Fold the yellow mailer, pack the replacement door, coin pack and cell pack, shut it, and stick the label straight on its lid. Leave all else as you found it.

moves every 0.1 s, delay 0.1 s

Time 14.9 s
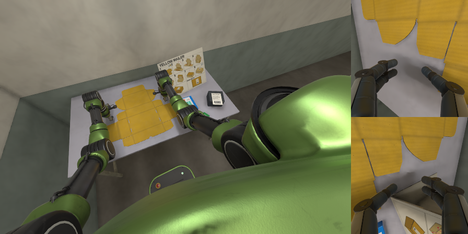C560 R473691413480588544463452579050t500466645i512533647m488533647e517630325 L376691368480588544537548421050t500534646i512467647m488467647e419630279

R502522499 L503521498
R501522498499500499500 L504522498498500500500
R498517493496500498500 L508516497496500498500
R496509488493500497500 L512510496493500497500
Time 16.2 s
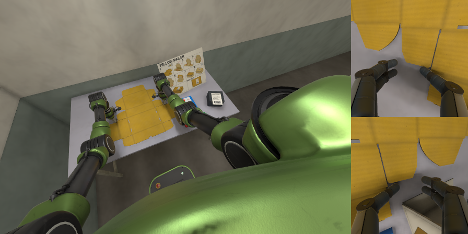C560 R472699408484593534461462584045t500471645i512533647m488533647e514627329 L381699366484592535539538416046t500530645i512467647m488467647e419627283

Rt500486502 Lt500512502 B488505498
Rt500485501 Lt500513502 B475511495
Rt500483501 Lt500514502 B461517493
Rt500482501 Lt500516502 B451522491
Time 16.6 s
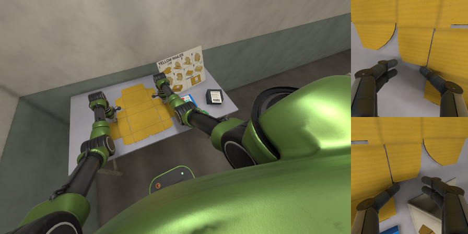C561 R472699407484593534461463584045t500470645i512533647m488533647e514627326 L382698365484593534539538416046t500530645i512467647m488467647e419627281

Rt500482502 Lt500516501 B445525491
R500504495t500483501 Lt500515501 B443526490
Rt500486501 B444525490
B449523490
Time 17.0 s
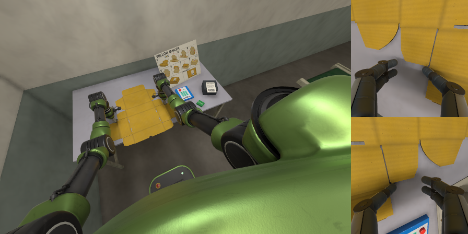C560 R472698409484593534461462584052t500463646i512533647m488533647e514626330 L381698367484592535539538416051t500535646i512467647m488467647e419627285

Rt500489501 B458519492
B469514494
Rt500490501 B482508497
Rt500491501 Lt500510500
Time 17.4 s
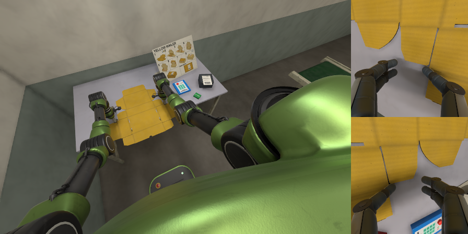C560 R472698410484593534461462584053t500463646i512533647m488533647e513626332 L381698368484592535539538416051t500535646i512467647m488467647e418627287

Rt500492501
hold
Rt500494501 Lt500508501
Rt500496501 Lt500507501
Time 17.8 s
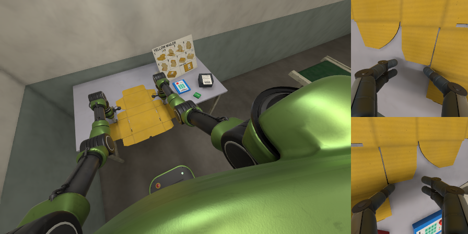C560 R472698409485593533460464584055t500461646i512533647m488533647e513626330 L381698366484593534539537416053t500537645i512467647m488467647e418626285

Rt500497501 Lt500506501
Rt500497501
Rt500498501 Lt500506502
Rt500498501 Lt500505502
Rt500499501
Rt500499501 Lt500505501
Rt500500501 Lt500505501
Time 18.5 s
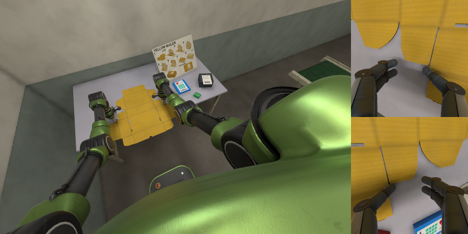C560 R472698408485593533461464584052t500463646i512533647m488533647e514626330 L381698366484593534539537416052t500536646i512467647m488467647e418627285

Lt500505501
R498495497502500501500 L498496502503500501500
R493484488507500503500t500501500 L493486505508501503500
R487474476512500505500 L488478508514503505500t500506501i500498500m500498500
R480473456514500506500 L487475507520506506500t500501500
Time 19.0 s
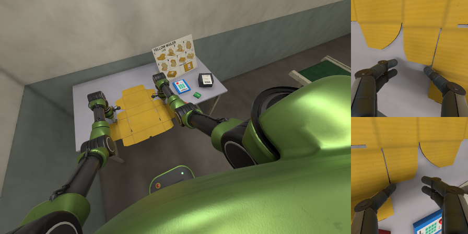C560 R471696406484592535461461583052t500464646i512533647m488533647e515628326 L381696366483591537538541417055t500540647i512467647m488467647e419628282

R475480440514500506500t500502499 L489478505523509506500t500498499i500497500m500497500
R471488430513500506500 L493486505524512505500
R468494428512500506500 L494492507523514504500t500499499i500496500m500496500
R468496429512500506500 L495497507522515504500m500497500
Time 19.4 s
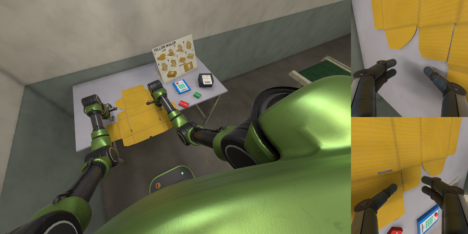C560 R463689389478584549464446576050t500466645i512533647m488533647e519643308 L377690370483579560527562426057t500538646i512465647m488465647e421636274

R468496429511500506500 L495497508522515504500t500503500i500496500m500496500
R469496428512500506500 L496497507523514504500t500502500
R469495428512500506500 L496497506523514504500t500503500i500497500m500496500
R469496428512500506500 L496497506523514504500
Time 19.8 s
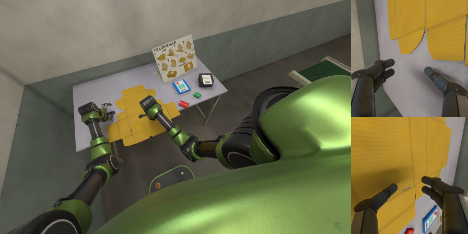C560 R451688363473574561469433567049t500466645i512533647m488533647e526652286 L376688373493558581511581442063t500541646i512461647m488460647e422642264

R469499430511500505500 L496497507522514504500t500504500i500496500m500497500
R472512435509500504500 L495498508522514504500t500503500i500497500
R476524444507499503500 L496498507520513504500m500498500
R486528463 L497498505515509503500
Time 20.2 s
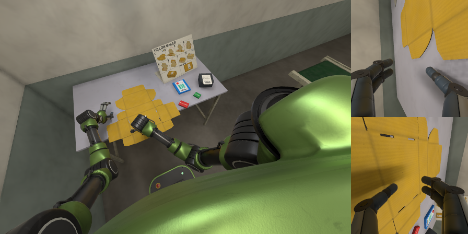C560 R442689345470566568472425560049t500466645i512533647m488533647e529654278 L374687376503540592501592460069t500544646i512458647m488458647e421644261

R493524481502499502500
R499518493 L500499500
R501515498 L503499503501501500500
L509499516
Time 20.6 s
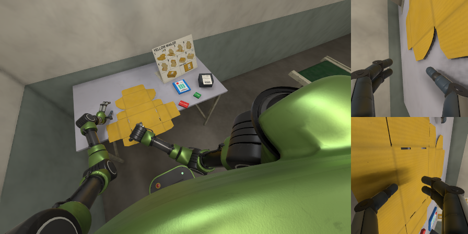C560 R439696338468564570473423558048t500468645i512533647m488533647e532655275 L374687377508530595497595470070t500544646i512457647m488457647e420644260

Rt500498501 L517499531
Rt500497501 L522499542
R501501500 L525499546
Rt500496500 L525498547
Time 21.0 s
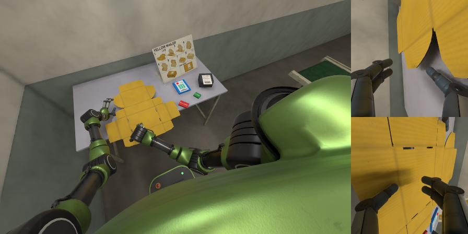C560 R440698338468564570473423558048t500468645i512533647m488533647e532655275 L378687387509530595497595470070t500544646i512457647m488457647e419641265

R501497502499501501500t500495500i500502500m500502500 L523498543
R503485510497506508500t500494500 L517498530
R505476520495513515500t500492500i500504500m500504500
R506479527493520524500
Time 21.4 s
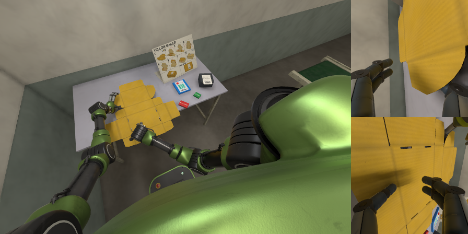C560 R440696339468564570478423560054t500463645i512534647m488534647e532655275 L385687400509530595497595470070t500544646i512457647m488457647e419633276

R506489531491525530500i500505500m500505500
R506499532490528534500t500499500i500504500m500504500
R506502533490529536500t500497500i500506500m500506500
R506504532490529536500
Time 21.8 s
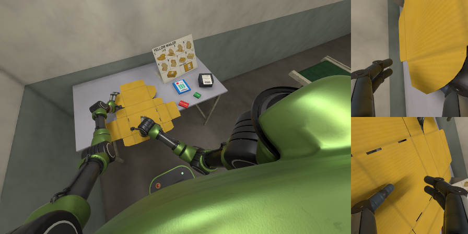C560 R441693349467561572519430568063t500459645i512539647m488539647e535655275 L385687400509530595497595470070t500544646i512457647m488457647e419632278

R506504532489529536500t500496500i500505500m500505500
R506504532489529536500t500497500i500504500m500504500
R506504532490529536500t500496500i500505500m500505500
R506505532490529536500t500496500i500505500m500505500
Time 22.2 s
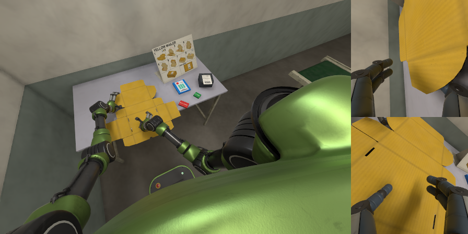C560 R443694361468557576569459560073t500454645i512545647m488545647e540656274 L385687400509530595497595470070t500544646i512457647m488457647e419632277

R505506530491527534500 Lt500500499
R504510521493519524500i500502500m500502500
R503516511
R502520503
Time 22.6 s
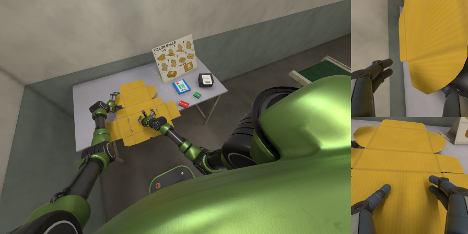C560 R444697369470555578590488542079t500451645i512548647m488548647e540656274 L385687400509530595497595470070t500544645i512457647m488457647e419632277

R501521500 L501497498501502501500t500498500i500501500m500501500
R501517499 L503489494505512507500t500494501i500504500m500504500
L505479490509523514500t500490500i500507500m500507500
R502511499500500498500 L506473486512532519500t500484499i500511499m500511499
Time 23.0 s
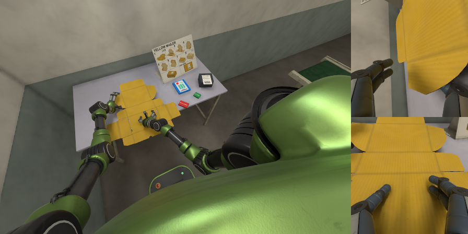C560 R443700370469553579590491542079t500452645i512548647m488548646e539656275 L386684399517527595488596475065t500541645i512460647m488460647e418633277

L507470485513536521500t500488498i500508499m500508499
Rt500499501 L508470484514536522500t500502500i500498500m500498500
Rt500498501 L510468482514536523500t500506501i500495501m500496501
L513466475514534525500t500507502
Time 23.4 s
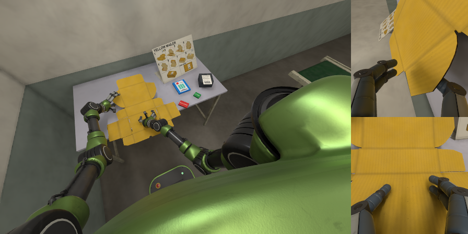C560 R443700370469553579590491542079t500452645i512548647m488549646e539656276 L388676395543521587463593496055t500537645i512465646m488465646e415634275

L517465467513532528500t500502501i500498500m500498500
Rm500499500 L522466457513528530500
L526469449513526532500t500497500
Rt500497501 L528475442514524532500
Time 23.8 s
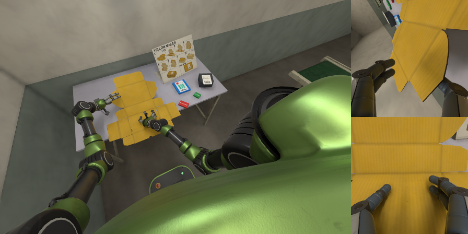C560 R443700370469553579590491542079t500452646i512548647m488548646e539656276 L394665384564527572440576525064t500543646i512462647m488462647e416638269

Rt500497500m500499501 L529482439514523532500t500496499
L528491437514522532500t500495499
Rt500497500m500499501 L528499437514522531500t500495499
L527508437513522531500t500495499
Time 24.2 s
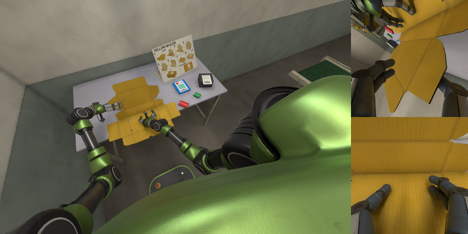C560 R443700370469553579590491542079t500451645i512548647m488548647e539656276 L405660362568544559426541554062t500541645i512462646m488462646e427650251

L526515438513523531500
Rt500497500 L524523439513522531500t500496500
L519524450511519526500
L506509483504507509500
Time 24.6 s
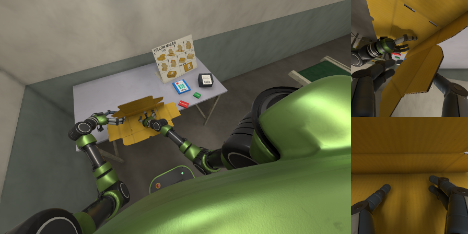C560 R443700371469553579590491542079t500451645i512548647m488548647e539656276 L412665344564558551432511573060t500539645i512462646m488462646e435654238

L492491521496494489500
L481479550489484475500
L476478563486479468500
L474484567485477467500
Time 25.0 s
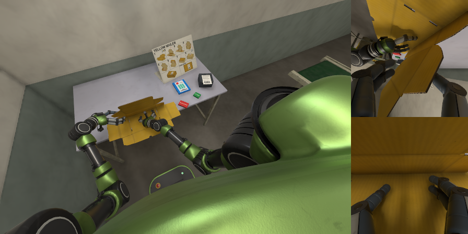C560 R443700371469553579590491542079t500451645i512548647m488547647e539656276 L409662352567551553429524566058t500537645i512462646m488462646e432653243

L472491568485476466500t500500501
L471501568485476466500
Rt500497501m500501500 L471510567485476466500t500501500
L471520564485476466500t500501500
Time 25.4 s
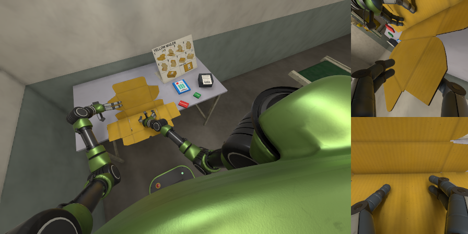C560 R443700370469553579590491542079t500451645i512548647m488548647e539656276 L399661374569534564432561541059t500537646i512462646m488462646e421644261

L473525557486477469500
L481520539490483478500t500501500
Rt500496500 L489512521
hold
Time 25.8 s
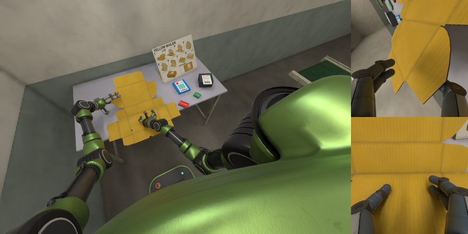C560 R443700370469553579590491542079t500451646i512548647m488548647e539656276 L393667388564524573446581521060t500538646i512462646m488462646e414636271

hold
hold
Rt500497500 L497500498
R501511500496500496500m500500501 L478500486
R501510500493499495500t500499500i500499500m500499500 L459500470499497499500
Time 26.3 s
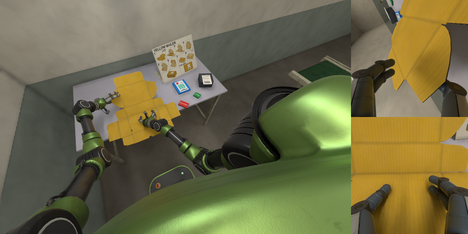C560 R443700370469553579590491542079t500451646i512548647m488548647e539656276 L391667389563524574446582519060t500539646i512462646m488462646e413635272

R501510501490499494500 L460500451497489495500t500496499i500503500m500503500
R501511501490499493500 L477501438493479490500t500497500
R502511501490498493500t500504500i500497500m500496500 L502502432490470486500t500495499i500504500m500504500
R503511501490498493500t500508500i500494500m500492501 L519500433489465484500t500488498i500510499m500510499
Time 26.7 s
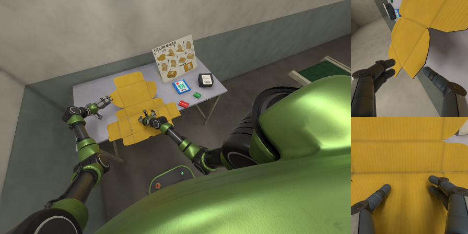C560 R444700371470561574590491543079t500452645i512547647m488549646e538655278 L381667374553524581450586508055t500536645i512464647m488464647e417644258

R503511501489498493500i500494500 L529499435489463483500t500498500i500503500m500503500
R503511501489498493500t500507500 L533499436488462482500t500495500i500504500m500504500
R503511501489498493500t500506500i500499500m500494501 L533500436488462482500t500490498i500508499m500508499
R504512502490498493500t500505500i500501500 L534500436488462482500t500499500i500503500m500503500
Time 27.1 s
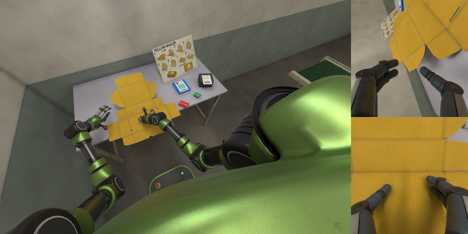C560 R443700372472568568589492545075t500452645i512542647m488548646e535655281 L387667356526527593466592483045t500531645i512469646m488469646e431653241

R504512502490497493500t500504500m500495500 L537502436489464483500t500498500i500503500m500503500
R504512502490497493500t500502500i500503500m500496500 L541505436490466484500t500505502i500498501m500498501
R504512501489497493500t500502501i500503500m500498501 L548514441492475488500
R504512501489497493500i500502500m500498501 L556524446495484492500
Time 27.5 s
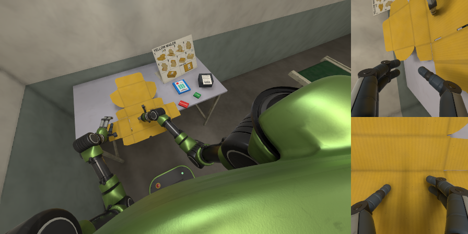C560 R443700372474576560588493547076t500452645i512543647m488547646e532654285 L397668335493537593496593463037t500527645i512473646m488473646e447656221

R504512500489497493500t500504501 L562532451
R504513500490497493500t500502500m500498501 L565537456
R504513500490497493500t500506500i500497500m500496501 L562544466
R504513501490497493500t500510500i500493500m500492501 L558553477501501500500
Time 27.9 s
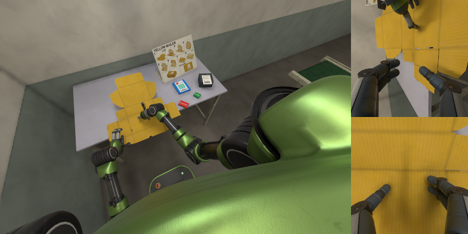C560 R443700373477583551587494549077t500451645i512544647m488546646e528652289 L416677319483542589508591459040t500529646i512472647m488472647e456652198

R504513501489497493500t500516499i500489499m500489500 L551564493505501501500
R504513501490497494500i500492499 L543567506509501501500
R504513500492498495500t500512500i500498500m500492501 L527547522509501501500
Rt500504501i500503501m500494501 L511519533507501501500
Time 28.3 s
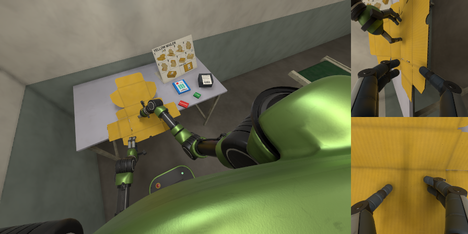C560 R443700374481589541586494551064t500458644i512536646m488544645e525650295 L433695314482538591507593463040t500529646i512472647m488472647e450648186

R503512499t500500501i500505501m500496501 L500487532501501500500
Rt500498501m500497501 L496467524495500499500
Ri500504500m500498501 L494457522490500498500
Rt500497501 L491456525487500498500
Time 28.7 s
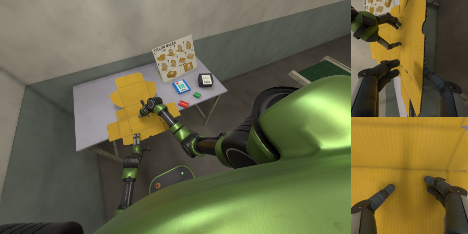C560 R443700374482591538585495552064t500460645i512539647m488543645e524649296 L435697323483534592506594466042t500531646i512472647m488472647e447651192

R503513498i500503500m500499501 L487461535486500498500t500495499
Rt500496501 L483469542486500497500t500492499
Rm500500501 L481480548485500497500t500491499
L480491550484500497500t500490498
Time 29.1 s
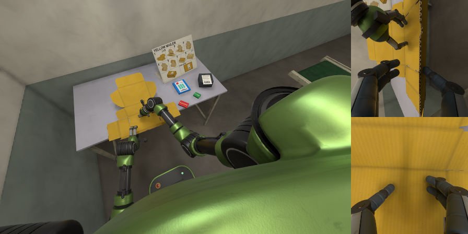C560 R443700374482591538586495552065t500460645i512542647m488543645e524649296 L431685333484550585509587451046t500535646i512472647m488472647e447656213

L480502549483500497500t500489498
Ri500501500 L481510545484500497500t500489498
L486511533488500498500
L493505515495500499500t500495499
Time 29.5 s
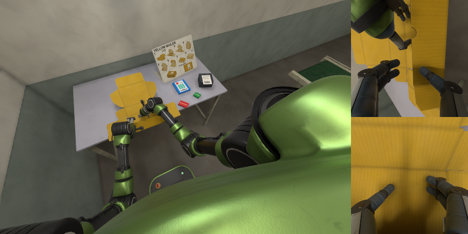C560 R443700374482591538586495551066t500460645i512543647m488543645e524649296 L425686347486565575512576436038t500526645i512472647m488472647e444655236

L502487486505500501500t500498500
L506469462514501503500t500499501
L500456451517508507500t500501501
L488453455516516512500t500503501i500499500m500499500
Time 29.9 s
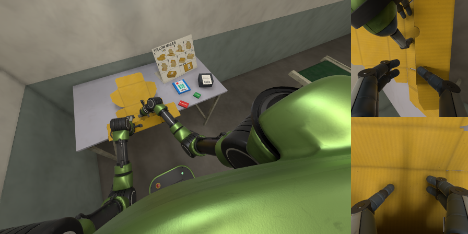C560 R443700374482591538586495551066t500459645i512543647m488542645e524649296 L425681342486561578511579440035t500524645i512472647m488472647e446656225

L473466474512525517500t500504501
L463482493507532521500t500506501i500498500m500498500
L458495506504537524500t500505500
L456500512503539525500t500504500i500498500m500498500
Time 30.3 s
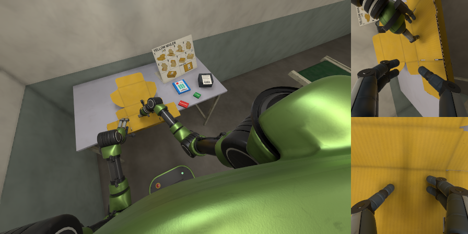C560 R443700374482591538586495551066t500459645i512543647m488543645e524649296 L419670335496550587486586450040t500528646i512471647m488471647e448656218

L456502513503539526500
L456502514503539526500t500502500i500498500m500498500
L456502514503539527500t500502500
L456502515503539526500t500502500i500498500m500498500
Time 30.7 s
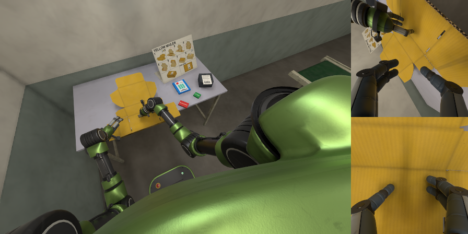C560 R443700374482591538586495551066t500459645i512543647m488543645e524649296 L406670338521549585445577469046t500532646i512469647m488469647e444656226

L456503516503539526500t500502500
L456507519504538524500t500503500i500497500m500497500
L459523530508535518500
L463540541512530510500t500503500i500497500m500497500
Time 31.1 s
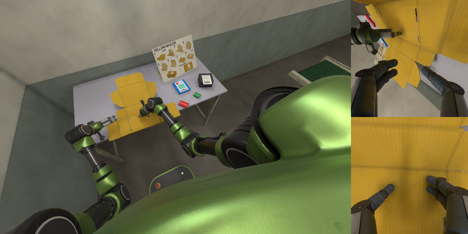C560 R443700374482591538586495551066t500459645i512543647m488543645e524649296 L391672344543556571417556507051t500534645i512467647m488467647e431653241

L470550545514523502500
L477551544514517497500
L483547539512513495500i500499500m500499500
L490533528508508496500
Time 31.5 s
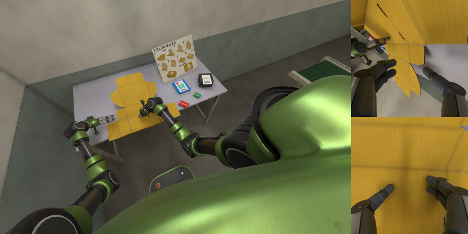C560 R443700374482591538586495551066t500460645i512543647m488543645e524650296 L381687358561547564422550537055t500537645i512465647m488465647e418646254

L495518515
L499507505
hold
hold
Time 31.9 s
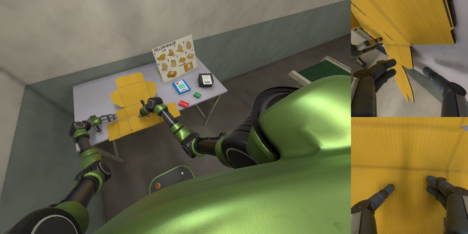C560 R444700374482591538586495551066t500460645i512543647m488543645e524650295 L379693363565542563425550544055t500537645i512465647m488464647e413642258

hold
L513502507
L526504514500501499500i500501500m500501500
L536504518499502500500
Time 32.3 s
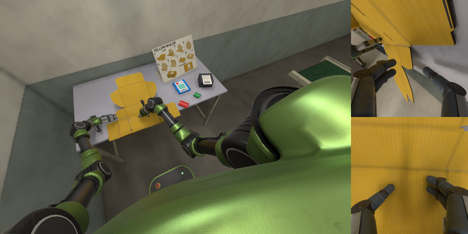C560 R444700374482591538586495551066t500460645i512543647m488543645e524650296 L381693364565542563425550543055t500537645i512465647m488464647e415643259

L537501517t500497500i500503500m500503500
L528496507497499501500t500496500
L518491498496497502500t500497500i500503500m500503500
L512490491494495503500t500498500
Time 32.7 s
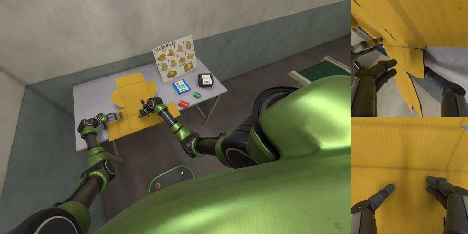C560 R443700374482591538586495551066t500460645i512543647m488543645e524650295 L391694369566543562426550544052t500535645i512466647m488466647e418644259

L509490489494494504500t500495499i500504499m500504499
L509493489493492505500t500491498i500507499m500507499
L510494490492491505500t500493498i500505499m500505499
L510495491491489506500t500493498i500505499m500505499
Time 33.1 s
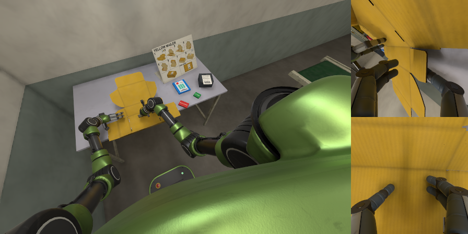C560 R443700374482591538586495551066t500460645i512543647m488543645e524650296 L394691365560550563421550536044t500531645i512470646m488470646e424648254

L511496492490489506500t500498500i500501500m500501500
L511497493490488506500t500496500i500502500m500502500
L511497495490488505500t500499500i500499500m500499500
L510498496490488504500t500497500i500501500m500501500
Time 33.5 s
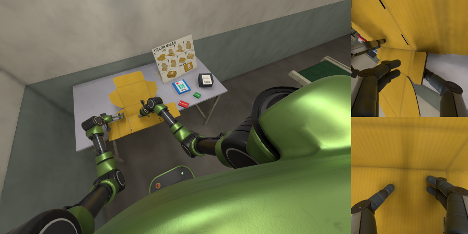C560 R443700374482591538586495551066t500460645i512543647m488543645e524650296 L397690363548560564414548520036t500527644i512474646m488474646e430650250

L508499498491488503500t500499500i500499500m500499500
L508499499491488502500t500497500i500501500m500501500
L507500500491489501500t500500499i500499500m500499500
L507500501492490501500t500498499i500501500m500501500
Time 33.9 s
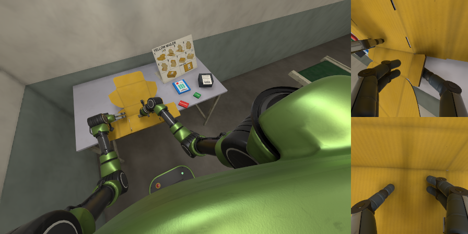C560 R443700374482591538586495551066t500460645i512543647m488543645e524650296 L399690362537568563411545503035t500526644i512474646m488474646e433651250

L505500502493490501500t500501500i500499500m500499500
L504500501494491501500t500498500i500501500m500501500
L503500501494492501500t500500501i500499500m500499500
L503500502495492500500t500497500i500501500m500501500
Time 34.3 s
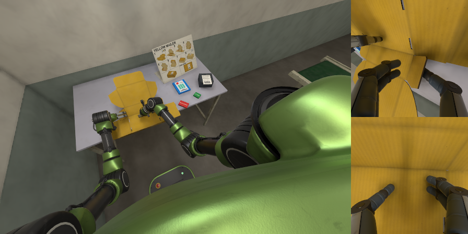C560 R443700374482591538586495551066t500460645i512543647m488543645e524650296 L401690362529574561411544488036t500526644i512474646m488474646e434651252

L502501502495493500500t500500499i500499500m500499500
L502501501t500497499i500501500m500501500
Lt500497499i500502500m500502500
L501500500t500492499i500507499m500507499
